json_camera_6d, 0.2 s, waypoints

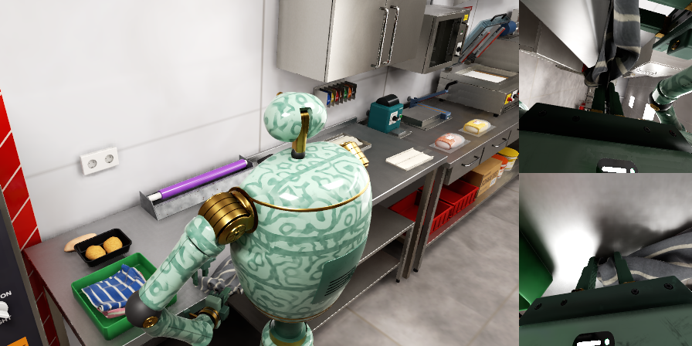R -213 383 1557, -3 88 48, 73 -31 61, 31. L -113 414 1498, 36 -36 86, 6 -91 -41, 4. Base. Camera 1105, 3 -88 -48
{"right": {"position": [-0.213, 0.383, 1.557], "rotation": [-0.678, -0.369, 0.636, 0.735, -0.307, 0.605], "gripper": 0.031}, "left": {"position": [-0.113, 0.414, 1.498], "rotation": [-0.929, -0.204, 0.308, 0.063, -0.909, -0.412], "gripper": 0.004}, "base": [0.000, 0.000, 0.000]}

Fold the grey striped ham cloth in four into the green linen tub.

{"right": {"position": [-0.213, 0.385, 1.558], "rotation": [-0.681, -0.366, 0.634, 0.731, -0.308, 0.608], "gripper": 0.026}, "left": {"position": [-0.113, 0.414, 1.498], "rotation": [-0.929, -0.204, 0.310, 0.064, -0.911, -0.408], "gripper": 0.006}, "base": [0.000, 0.000, 0.000]}
